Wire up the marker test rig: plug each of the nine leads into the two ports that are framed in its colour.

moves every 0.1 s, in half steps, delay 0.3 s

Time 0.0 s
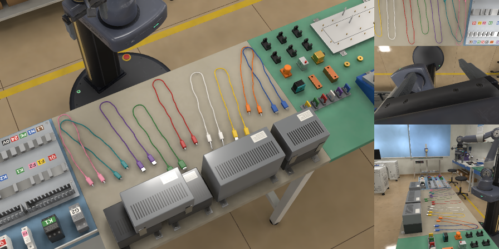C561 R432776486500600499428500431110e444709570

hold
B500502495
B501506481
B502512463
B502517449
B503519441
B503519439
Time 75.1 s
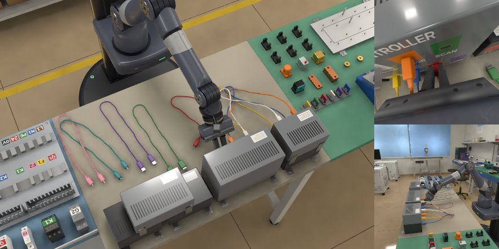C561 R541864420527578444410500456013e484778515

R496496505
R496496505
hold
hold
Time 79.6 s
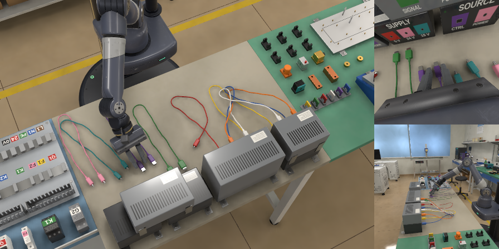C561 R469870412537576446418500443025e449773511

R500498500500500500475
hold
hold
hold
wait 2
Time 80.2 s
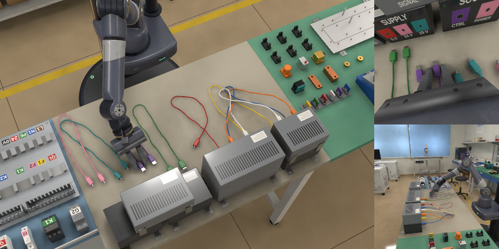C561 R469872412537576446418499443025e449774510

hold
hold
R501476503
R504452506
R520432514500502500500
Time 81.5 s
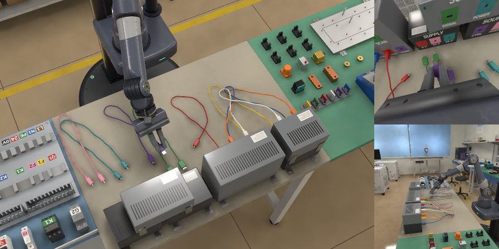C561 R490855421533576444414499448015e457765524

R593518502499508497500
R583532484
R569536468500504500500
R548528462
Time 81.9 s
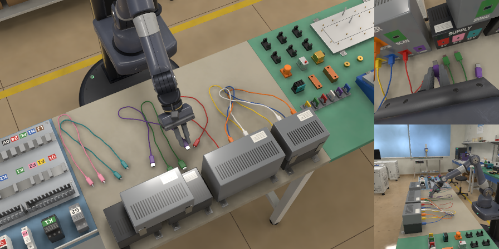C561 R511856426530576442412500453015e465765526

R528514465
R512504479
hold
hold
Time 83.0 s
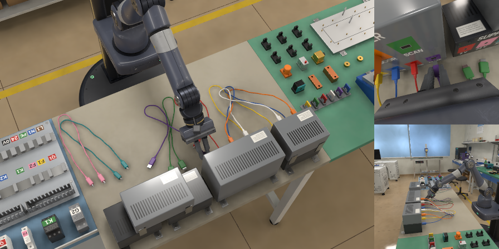C561 R526864418529576442411500455015e476774516

hold
R503498499
R507498498
R508498496
R504498495
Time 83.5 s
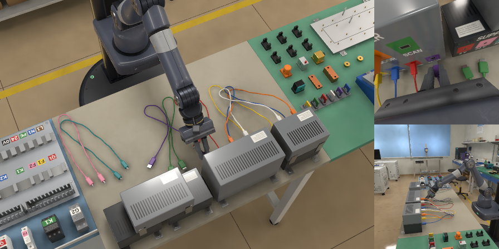C561 R525863417529576442411500455015e476774516

R502500494
R503498492
R505496487
R507498481
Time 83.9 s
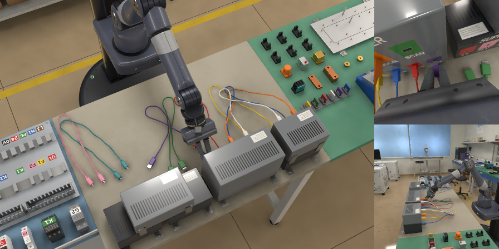C561 R527864416529576442411500455015e477775515

R512498474
R512498473
R512498473
R508498484
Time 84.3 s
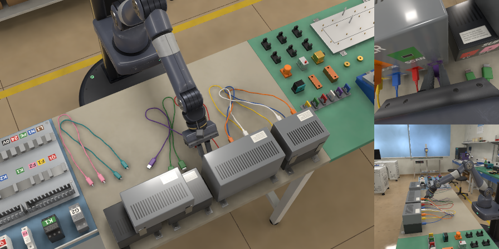C561 R528864414529577443411500455015e477776513

R503498492
R499498502
R497498503
hold
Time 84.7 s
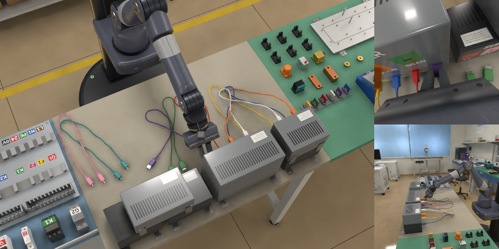C561 R529864413528577443411500455015e478778512

hold
R499496504
R499496504498500499511
hold
R497498503500500500500
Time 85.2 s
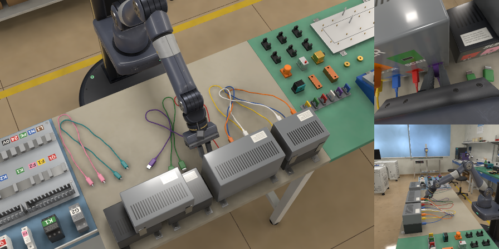C561 R529864413529576442411500455015e478777513

hold
hold
hold
R491484518
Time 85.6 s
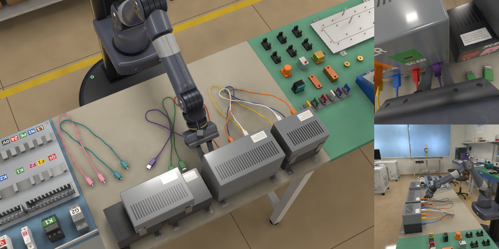C561 R528863413529576441411500455026e478776513

R477470534
R448468532
R420480522
R404492507500496500500
R398500499500492500500
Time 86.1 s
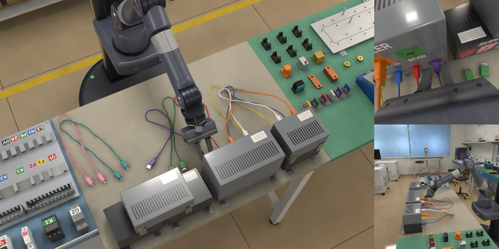C561 R526860417529576441411500455026e476773517

R399504497501490498500
R397504496500488500500
R398502494500488500500
R400504495502488501500
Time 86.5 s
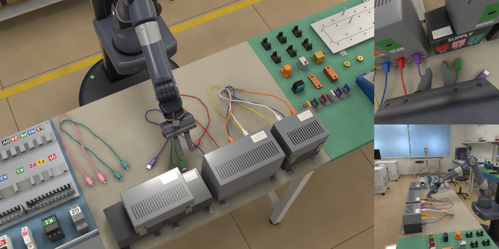C561 R507858419531575442412500453026e466768521

R400502495500488500500
R398504494500488500500
R398504494500488500500
R403506496500490500500
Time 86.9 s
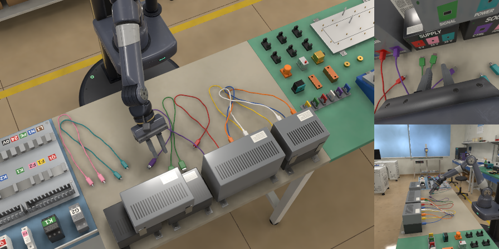C561 R484859417536576445416500445026e456768519

R418508498499492502500
R443510498
R469506497
hold
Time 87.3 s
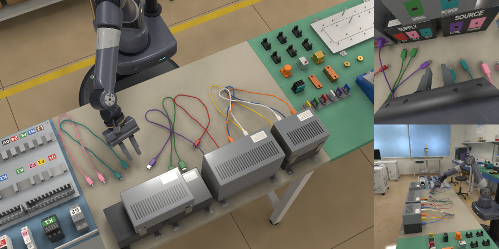C561 R462860415541575449421500438026e446769516

R499500502
hold
hold
hold
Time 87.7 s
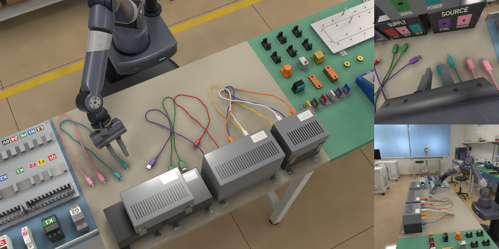C561 R454862415541576449423500437026e442771515

hold
R502500501
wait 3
R502520494
R505542487
R505546487
R503536497
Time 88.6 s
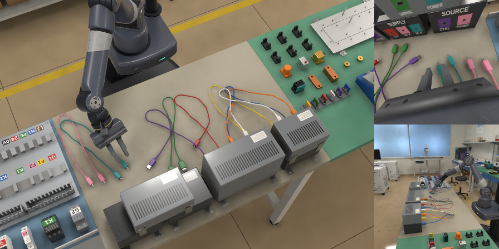C561 R454862415541576449422500437026e442771515

R502520501
R499506502
hold
R499498502500500500474
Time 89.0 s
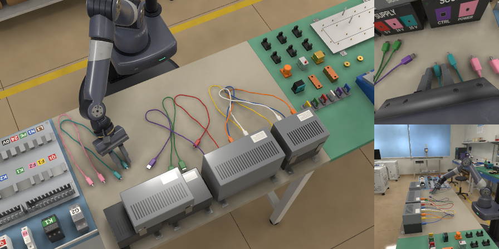C561 R455872413541576449422500437026e442775509

hold
hold
hold
hold
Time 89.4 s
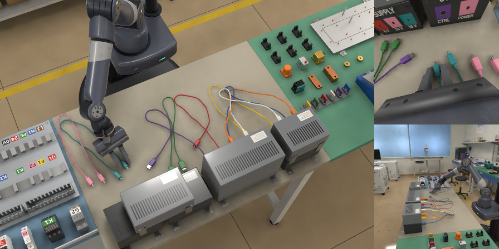C561 R455872413541576449422500437018e442775509

hold
R501472503
R509448503500502500500
R537440509500508500500
R566450511500516500500
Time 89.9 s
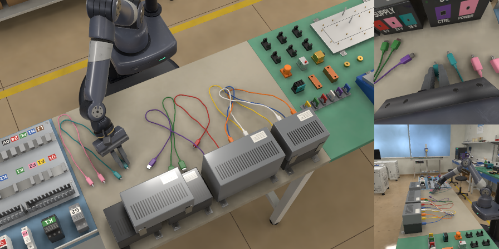C561 R455872413541576449422500437013e442775509

R584468492500520500500
R589490467500520500500
R579510442500518500500
R565516428498516499500
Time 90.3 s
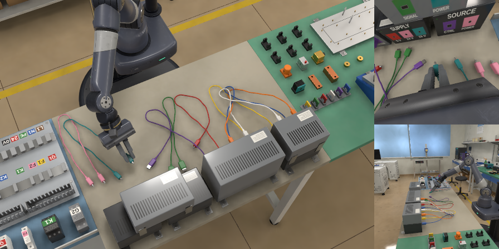C561 R463861414538576447419500442013e447769516

R546516434499510497500
R528512453
R512506474500502500500
hold
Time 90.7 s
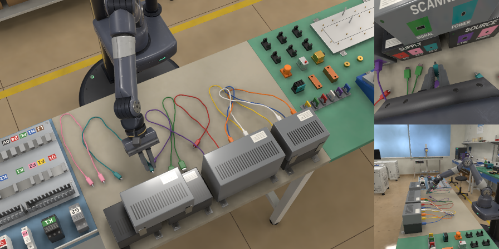C561 R480861403530576442411500454013e456774510

hold
hold
hold
hold
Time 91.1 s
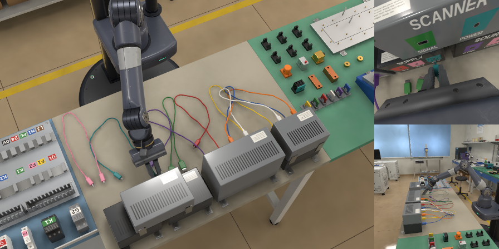C561 R485863396529576442410500455013e458778505

hold
R497498501
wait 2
R499498502
hold
R502498501
R505500498
R507500494
R505498493
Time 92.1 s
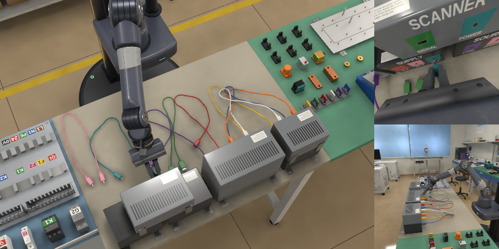C561 R484863396529576442410500455013e458778505

R502498494
R502498494
R503498491
R507498486
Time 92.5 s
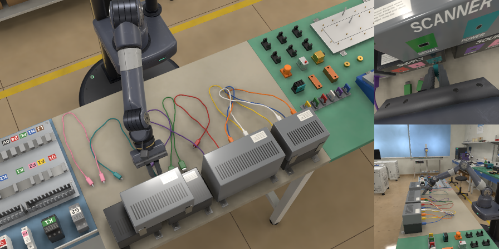C561 R485864395529576442410500455013e459779504

R509498480
R511498476
R512498474
hold
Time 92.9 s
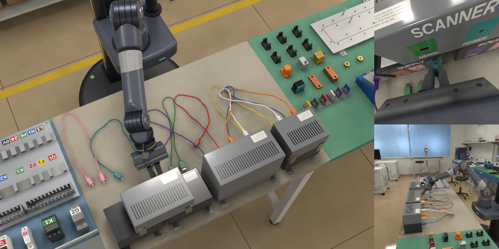C561 R486864393529576442411500455013e459781502

R505498487
R501498498
R499498504
R499498504
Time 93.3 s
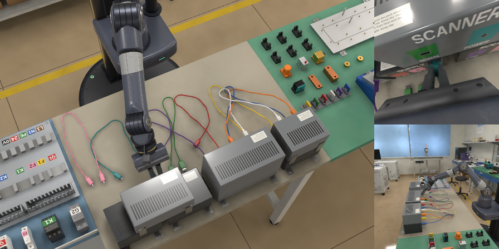C561 R487864392529577443411500455013e460782501

hold
hold
hold
hold
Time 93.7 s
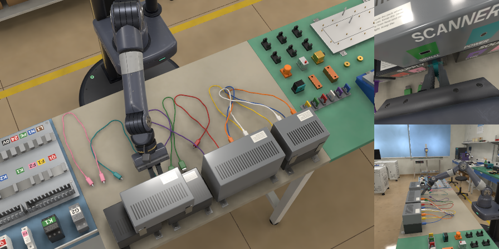C561 R487864392529576442410500456013e459781502

R499496504
hold
hold
R498496506500500500512
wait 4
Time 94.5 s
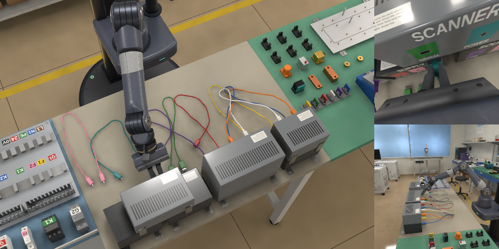C561 R487864393529576442410500455019e459781502

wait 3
R500498500
hold
R500500500
hold
hold
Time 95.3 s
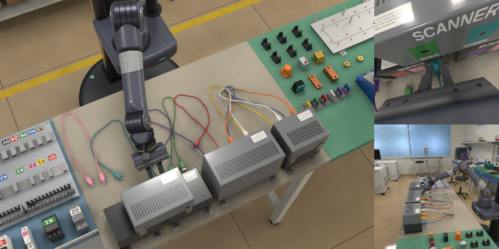C561 R487863393529576442410500455025e459781502

R492482523
R484468539500502500500
R482470536500516500500
R487486525500530500500
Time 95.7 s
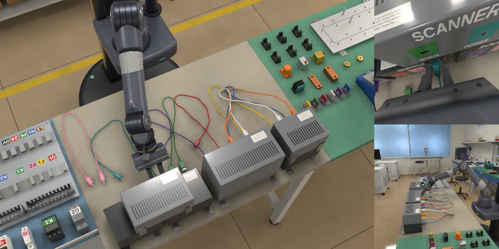C561 R487864392529576442410500455025e459781502

R492494521500534500500
R492494521500536500500
R494498521500536500500
R494498521500536500500
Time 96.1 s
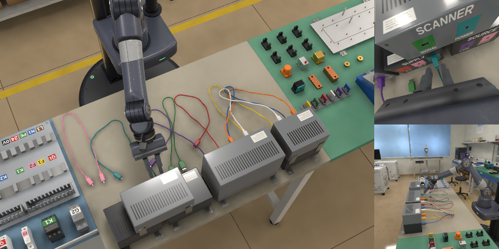C561 R484859399522576439406500466025e459775510

R494500521500536500500
R494502523500536500500
R494502523500536500500
R494502523500538500500
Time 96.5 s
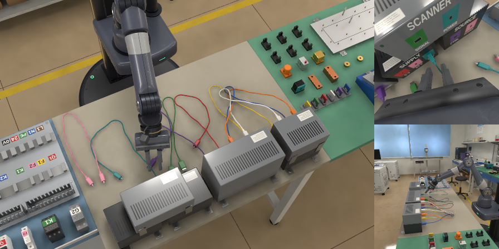C561 R483858404506576435400500492025e463772514

R494504523500536500500
R494504523500536500500
R494504523498536499500
R495504524498536499500
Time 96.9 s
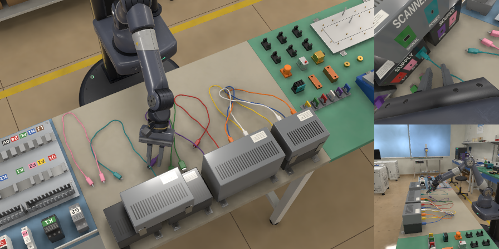C561 R482859409488576436402500519025e466771516

R497506526500532500500
R497506526500526500500
R498502516500514500500
R498500506
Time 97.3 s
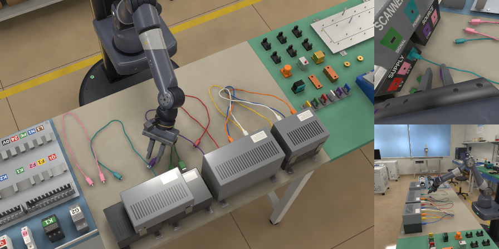C561 R481860414472576441410501544025e470772516

hold
hold
R496522494501500498500
R493546489
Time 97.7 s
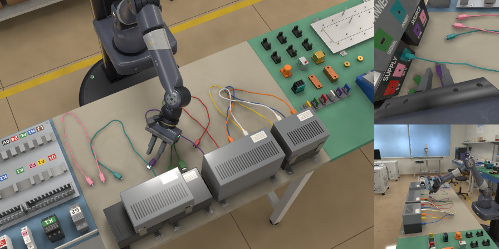C561 R480861417465576445416501555025e472773516

R495550492
R497540497
R497522501
hold
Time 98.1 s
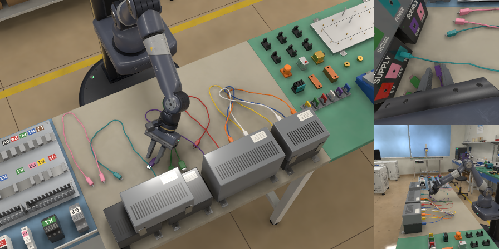C561 R479868415465577446416501555025e473775513

R499498502
R499498502500500500475
hold
hold
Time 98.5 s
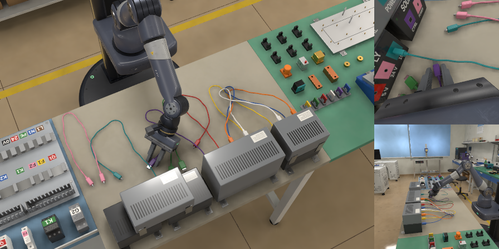C561 R479872415465577446416501555025e473777510

hold
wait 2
R507484515
R516470527
R513452522500490500500
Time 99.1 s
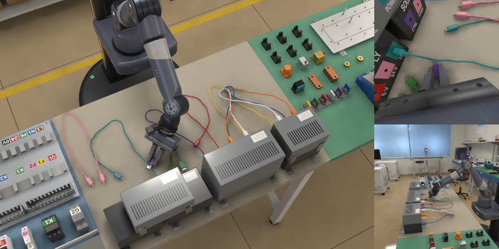C561 R479872415465577446416501555015e473777510

R502446507502480501500
R487450495501472498500
R476464489501468498500
R468478484500468500500
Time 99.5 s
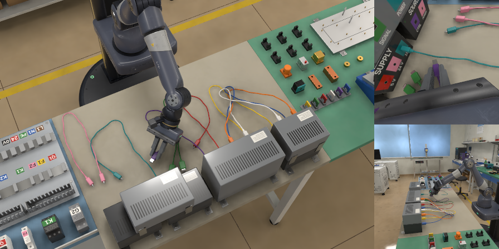C561 R482865419468576444414501550015e473773515

R467488479500468500500
R465496479500466500500
R463498478500466500500
R464500476500468500500
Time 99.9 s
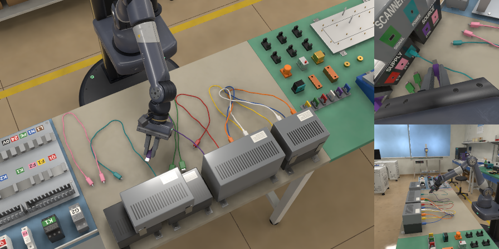C561 R477858416482577438404501529015e466768521

R467500475500468500500
R468500471500466500500
R471498470500466500500
R473498469500466500500
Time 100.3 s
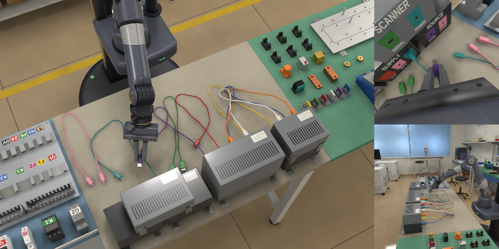C561 R469858410498577436400501505015e459768520

R476500468500466500500
R481504463498466499500
R487510461498466499500
R495520456500470500500
